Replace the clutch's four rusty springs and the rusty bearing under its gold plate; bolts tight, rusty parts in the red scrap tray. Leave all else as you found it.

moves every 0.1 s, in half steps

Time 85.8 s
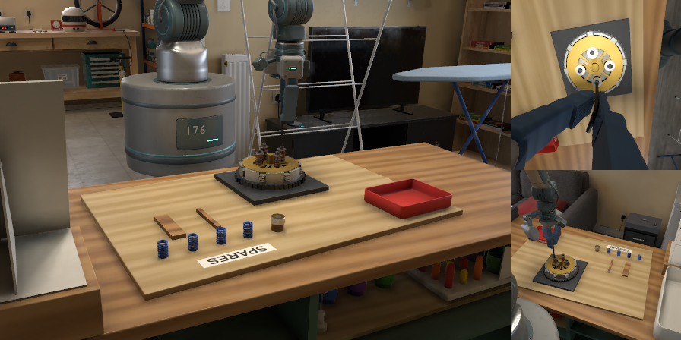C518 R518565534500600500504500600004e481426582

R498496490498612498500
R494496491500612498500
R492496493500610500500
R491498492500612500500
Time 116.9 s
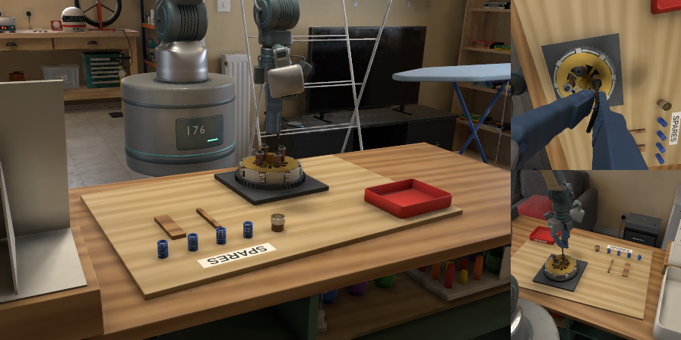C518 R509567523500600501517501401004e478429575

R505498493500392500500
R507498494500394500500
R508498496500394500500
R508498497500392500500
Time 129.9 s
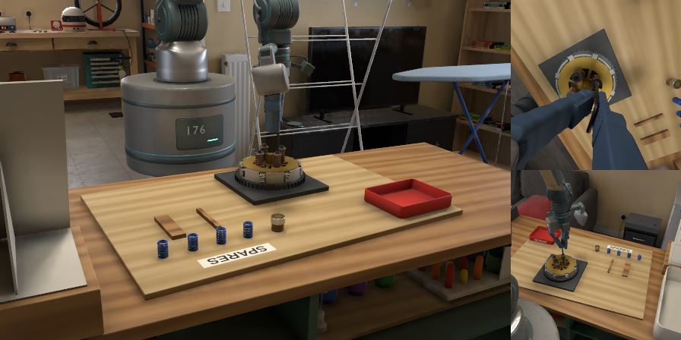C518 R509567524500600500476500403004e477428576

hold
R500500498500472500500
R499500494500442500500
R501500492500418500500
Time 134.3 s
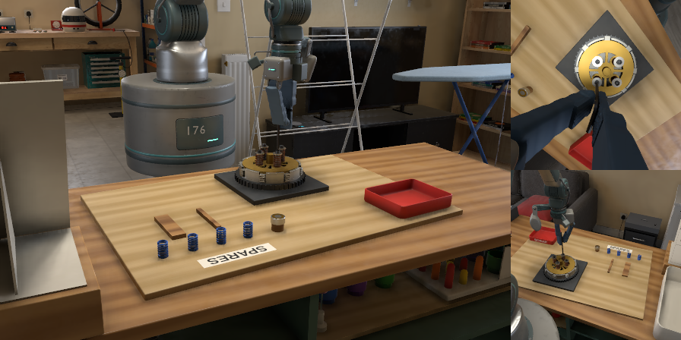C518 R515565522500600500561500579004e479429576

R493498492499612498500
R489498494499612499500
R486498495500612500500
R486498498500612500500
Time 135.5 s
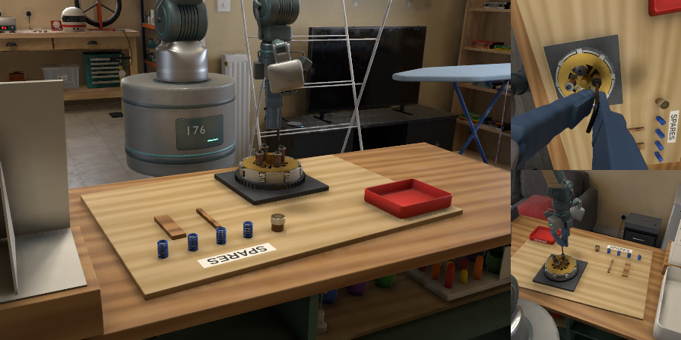C518 R509565523500600501498501400004e476428576

R499498508500564500500
R499498506500534500500
hold
R499498502500502500500
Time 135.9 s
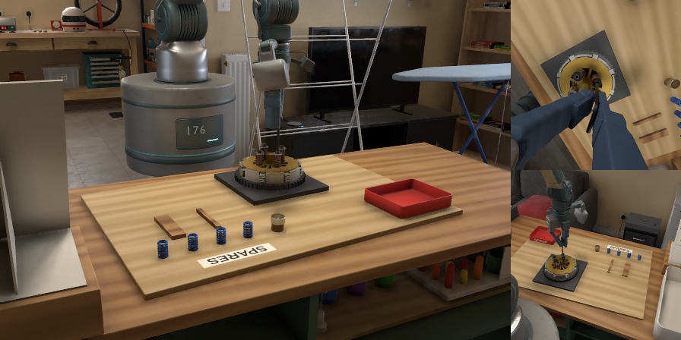C518 R509565524500600501476501403004e476427577

hold
hold
R499500502
R499502502
R499506502
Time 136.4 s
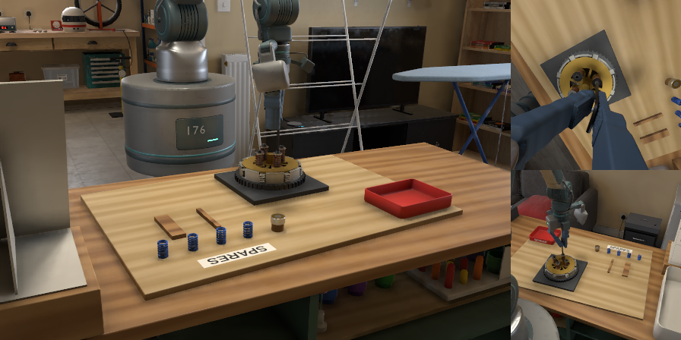C518 R509565524500600501476501403004e477428576

R498508500
R498506500
hold
hold
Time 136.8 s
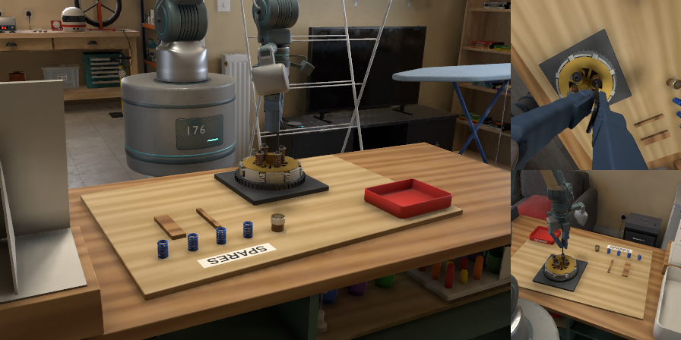C518 R509567524500600501476501403004e477428575

R500500500498472500500
R501500496498440500500
R501500494500414500500
R504500492500398500500
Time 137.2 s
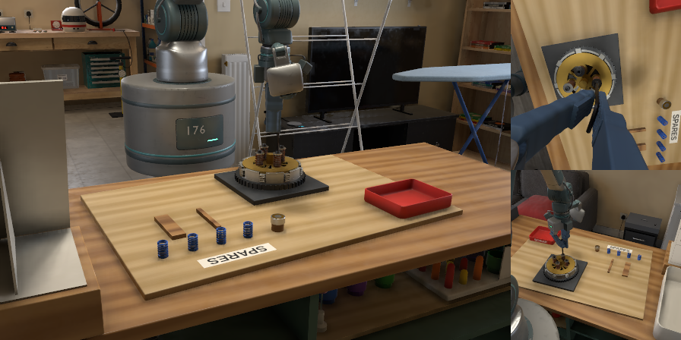C518 R509567523500600501515501401004e477429575

R505498491500390500500
R509498493500388500500
R510498495500388500500
R511498497499390499500
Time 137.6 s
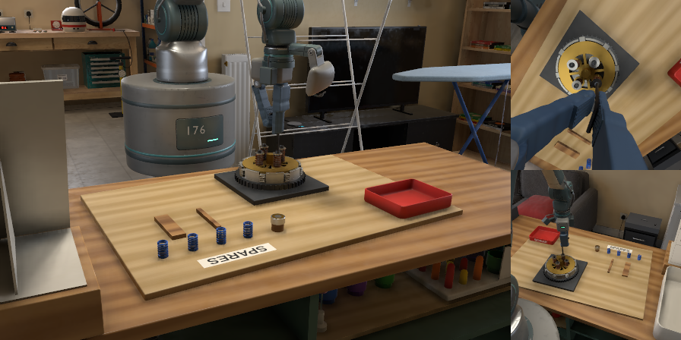C518 R511567521499600501583501445004e478430574

R512498500499390498500
R511498502500390500500
R511498504500390500500
R510498506500390500500
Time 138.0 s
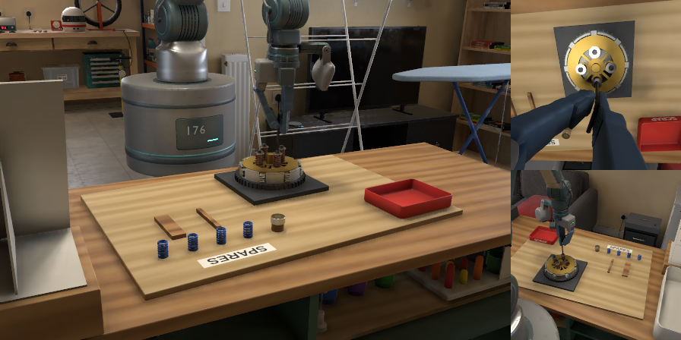C518 R513567521499600500597501525004e480430574

R510498509501390498500
R508498511501388498500
R506498512500388500500
R505498512500390500500
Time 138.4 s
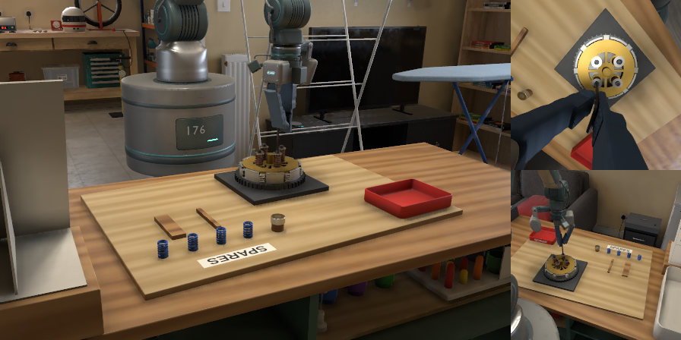C518 R515567523500600499546501589004e480430575

R502498513500388500500
R499498513500388500500
R497498512500388500500
R494498511500388500500
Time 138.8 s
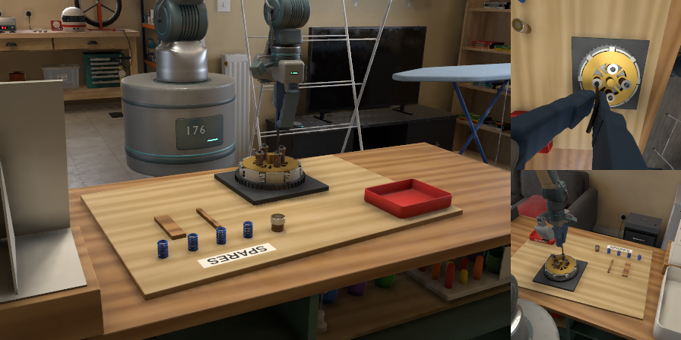C518 R514567525500600499464501593004e480429577

R492498510500388500500
R490498508500390500500
R490498507500390500500
R489498505500392500500
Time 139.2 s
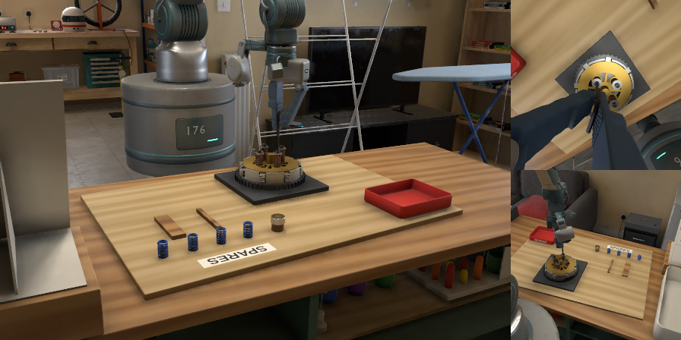C518 R513567527501600500407501536004e479428577

R491498504500412500500
R492496501500438500500
R496486502500470500500
R498478504500504500500
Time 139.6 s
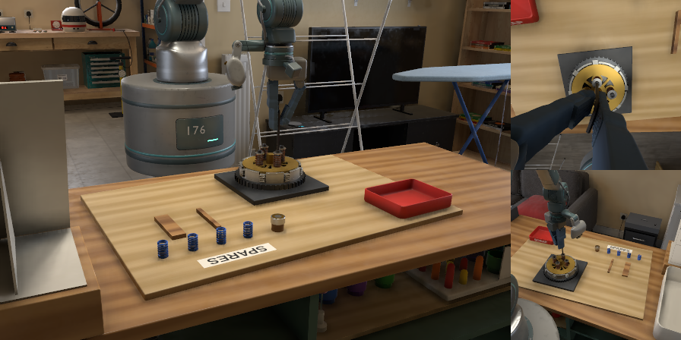C518 R511566527500600500401500488004e478427578

R500482504500548500500
R500492504500584500500
R500496502500602500500
R500498500500608498500
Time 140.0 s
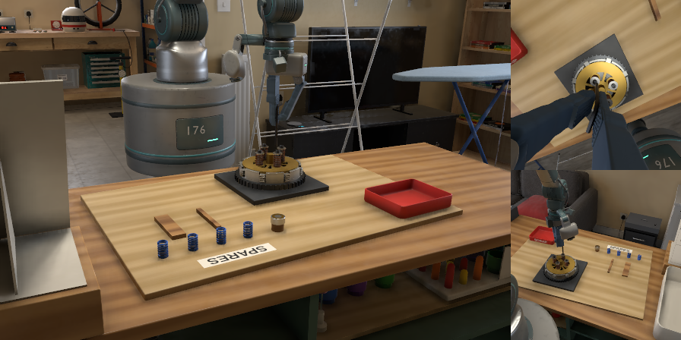C518 R511564527500600500409500541004e477426579

R499498498499610498500
R498498497500610500500
R496496496500610500500
R494496494501612498500
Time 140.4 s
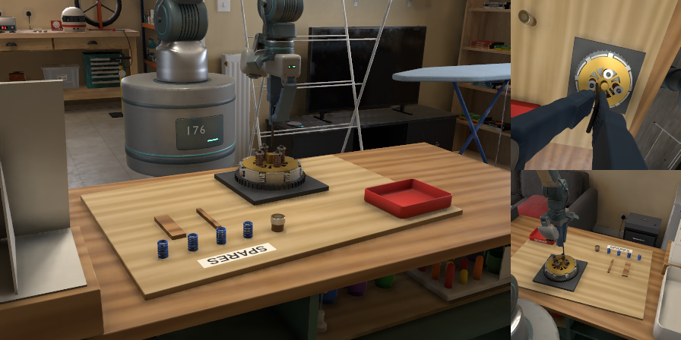C518 R511564526500600500469500595004e477426579

R490498492501612498500
R489498491500610500500
R487498491500610500500
R485498494500610500500
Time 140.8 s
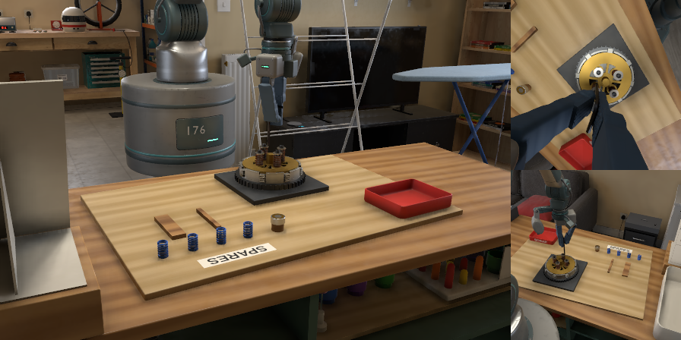C518 R509564524500600500550500586004e476427578

R482498497499610498500
R479498497499610499500
R477496498500612500500
R478496499500612500500
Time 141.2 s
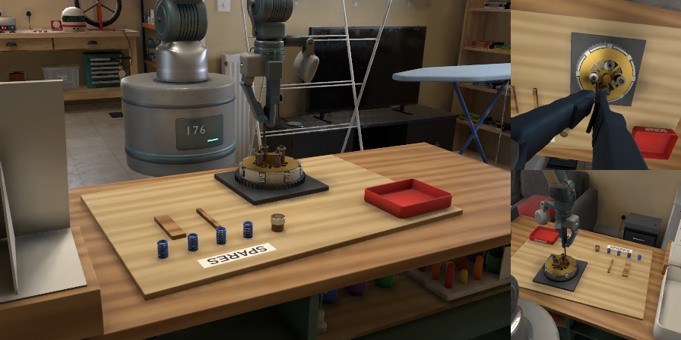C518 R505564523500600500598500520004e474426577

R479498504500610500500
R478498506498610500500
R477498509498610500500
R480500509500610500500
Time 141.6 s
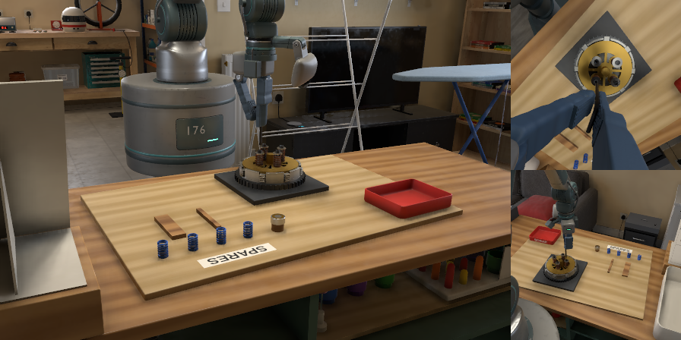C518 R500564524499600500581501441004e472425578

R487504509500610500500
R491508510500606500500
R494508510498588499500
R497504509498564499500
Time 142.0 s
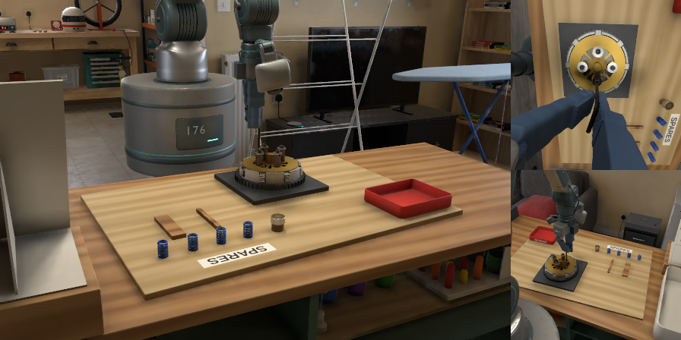C518 R498565525500600500517500401004e471425577

R499500506500534500500
hold
R500498502500502500500
hold
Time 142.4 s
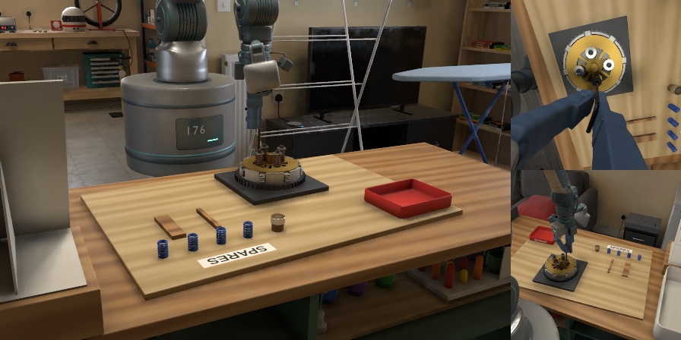C518 R498566526500600500501501400004e472425577

hold
R500500502
R502504502
R502506502
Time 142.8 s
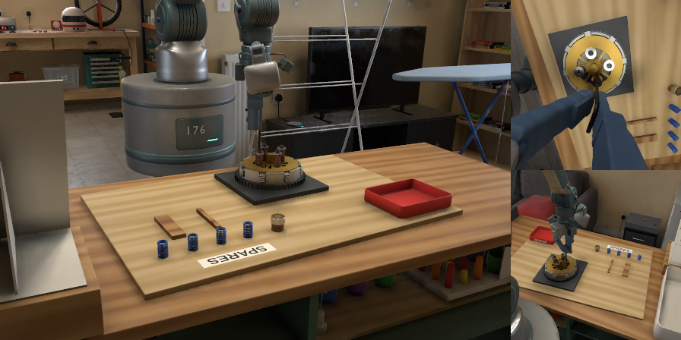C518 R499567526500600500501500400004e472426577

R500508502
R498506502
hold
hold
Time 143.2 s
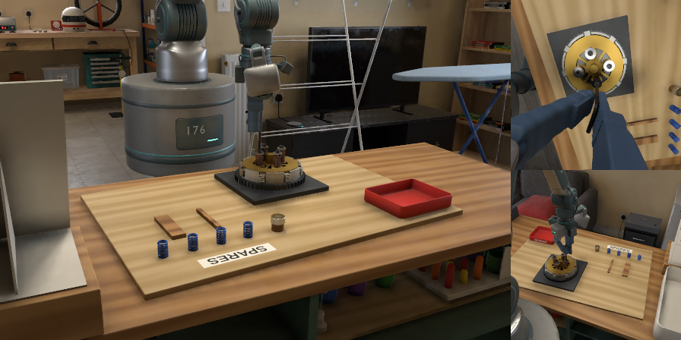C518 R499568526500600500501500400004e472426576

R500500500500484500500
R500500498500468500500
R500500498500460500500
R500498498500456500500
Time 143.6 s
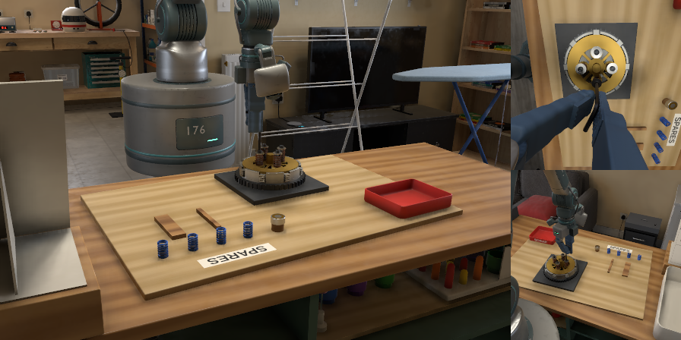C518 R499568525500600500524500403004e472426576

R502498498500454500500
R502498499500454500500
R503498499500454500500
R503498499500456500500
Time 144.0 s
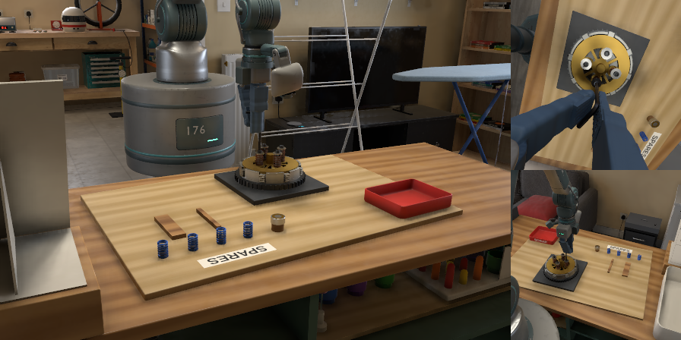C518 R499568524500600500553500415004e473427576

R503498499500456500500
R503498502502458501500
R502498501502470501500
hold
